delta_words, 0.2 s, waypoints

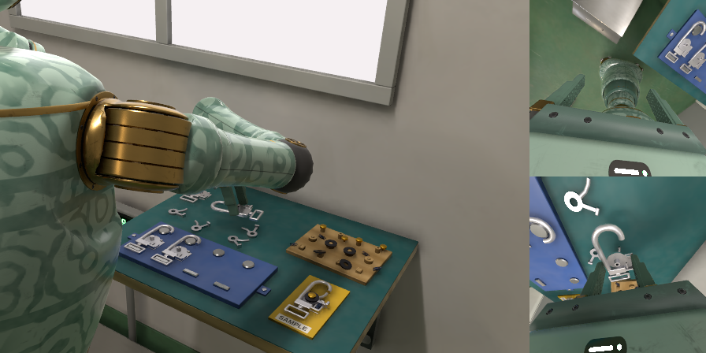R -28 562 1042, 30 95 -9, 32 -1 95, 47. L -416 430 900, 0 100 0, 98 0 -20, 110. Camera 629, 2 42 91, 100 -6 0

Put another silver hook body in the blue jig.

R left 10 near 28 tipnear 1 cw 19 close 4 L right 0
